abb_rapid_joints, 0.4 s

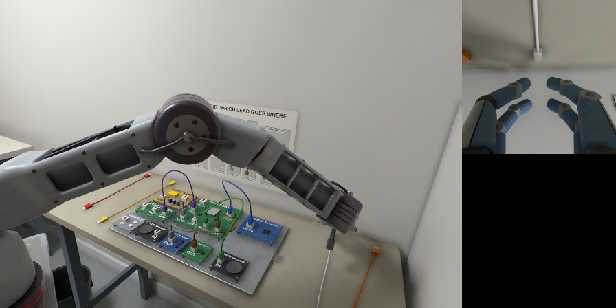R joints 28 62 65 -105 -43 -18, 1114 -242 72, 73 37 -58, -45 89 1, 22, tips 19 -19 146, 18 19 146, -18 20 146, -18 -19 146. Torso joints 369. Base. Camera 435 -581 531, 57 74 -35, 80 -60 3
MoveAbsJ [27.8,62.2,64.9,-105.0,-43.5,-18.5], vmax, fine, tool0;
g_MoveTo 22.0;
Set_thumb [18.8,-19.1,146.4];
Set_index [18.4,18.9,146.5];
Set_middle [-18.4,19.7,146.3];
Set_ring [-18.4,-19.1,146.2];
Set_torso [369.4];
Set_base [0.0,0.0,0.0];

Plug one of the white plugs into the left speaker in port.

MoveAbsJ [28.1,65.4,63.0,-105.5,-44.4,-20.2], vmax, fine, tool0;
g_MoveTo 22.3;
Set_thumb [18.8,-19.1,146.0];
Set_index [18.4,19.2,146.6];
Set_middle [-18.4,20.2,146.4];
Set_ring [-18.4,-19.0,146.3];
